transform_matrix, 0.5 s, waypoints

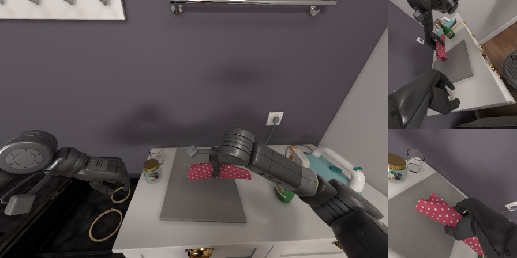R 470 -58 365, 0 0 -100, 100 9 0, 25, tips 18 32 125, 21 72 126, 4 71 125, -13 68 122, -28 75 109. L 368 251 383, 16 6 -99, -35 94 0, 13, tips 14 -27 124, 15 -66 125, 6 -43 74, -10 -40 66, -22 -39 59. Base. Camera 121 5 744, 87 4 -49, 4 -100 0
right matrix: -0.088 0.996 -0.001 0.470 0.996 0.088 0.000 -0.058 0.000 -0.001 -1.000 0.365; gripper: 0.025; thumb: 0.018 0.032 0.125; index: 0.021 0.072 0.126; middle: 0.004 0.071 0.125; ring: -0.013 0.068 0.122; little: -0.028 0.075 0.109
left matrix: -0.925 -0.345 0.161 0.368 -0.340 0.938 0.060 0.251 -0.172 0.001 -0.985 0.383; gripper: 0.013; thumb: 0.014 -0.027 0.124; index: 0.015 -0.066 0.125; middle: 0.006 -0.043 0.074; ring: -0.010 -0.040 0.066; little: -0.022 -0.039 0.059
base: 0.000 0.000 0.000

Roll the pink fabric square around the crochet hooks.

right matrix: -0.089 0.996 -0.001 0.470 0.996 0.089 0.000 -0.059 0.000 -0.001 -1.000 0.365; gripper: 0.024; thumb: 0.018 0.033 0.125; index: 0.021 0.072 0.125; middle: 0.004 0.071 0.126; ring: -0.013 0.067 0.122; little: -0.028 0.076 0.109
left matrix: -0.924 -0.346 0.161 0.368 -0.341 0.938 0.060 0.251 -0.172 0.000 -0.985 0.383; index: 0.015 -0.067 0.125; middle: 0.006 -0.044 0.074; ring: -0.010 -0.040 0.064; little: -0.021 -0.039 0.058
base: -0.021 -0.002 0.004
